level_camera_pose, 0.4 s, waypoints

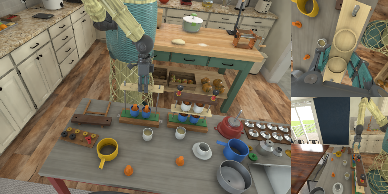R 31 566 735, 5 100 -8, 11 8 99, 57. Camera 1674, 5 66 75, 100 -7 0
R508642434505600492511508599057

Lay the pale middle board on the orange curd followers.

R508644434503600496511504599049
